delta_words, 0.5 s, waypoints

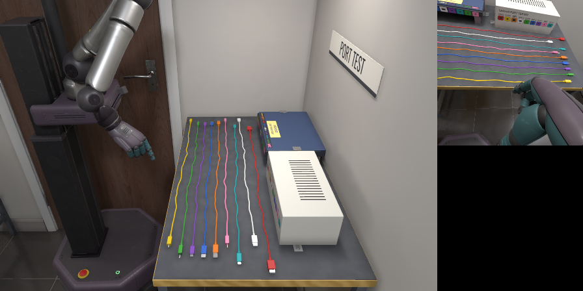R -279 580 914, -4 92 40, 88 22 -41, 72, tips 15 -12 123, 16 105 124, 6 44 74, -10 40 66, -22 39 60. Base. Camera 710, -1 52 85, 100 1 0

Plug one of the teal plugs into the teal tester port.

R right 32 up 47 near 30 tipnear 23 cw 4 tipright 2 close 1t500500500i500500500m500500501r500499500l501500500
